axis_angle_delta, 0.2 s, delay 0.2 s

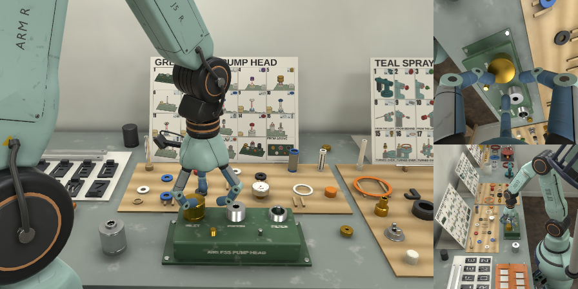R 250 -205 81, 1 0 -100, 64 -77 1, 45, tips 0 -27 131, 28 16 133, -28 16 133. Base. Camera -334 -246 501, 89 3 -45, 3 -100 0

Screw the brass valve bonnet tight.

position: 0.0 1.1 -0.3; rotation: -0.82 -0.49 0.30 0.2; gripper: 5.0; thumb: 0.0 -0.7 0.3; index: 0.0 0.0 0.0; middle: 0.0 0.0 0.0
base: 0.0 0.0 0.0
